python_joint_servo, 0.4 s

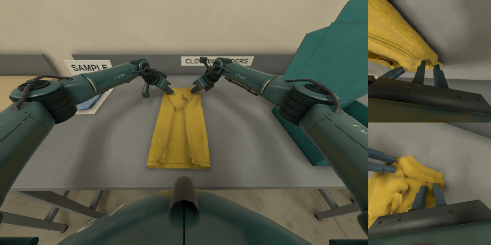R joints 84 15 -85 45 -84 50 -20, 714 -57 20, 45 45 -77, 72 -69 1, 21. L joints 86 19 -93 51 -78 46 -18, 709 77 20, 46 -46 -76, 70 71 0, 21. Torso joints 288. Base. Head 0 45. Camera 110 0 379, 71 0 -71, 0 -100 0
right.servo_j([1.463, 0.253, -1.492, 0.792, -1.471, 0.869, -0.354])
right.gripper.move(0.021)
left.servo_j([1.508, 0.333, -1.616, 0.883, -1.370, 0.800, -0.322])
left.gripper.move(0.021)
torso.move(0.288)
base.move(0.000, 0.000, 0.000)
head.move(-0.001, 0.787)

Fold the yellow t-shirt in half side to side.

right.servo_j([1.459, 0.260, -1.498, 0.817, -1.480, 0.860, -0.332])
right.gripper.move(0.010)
left.servo_j([1.506, 0.333, -1.619, 0.892, -1.371, 0.802, -0.308])
left.gripper.move(0.010)
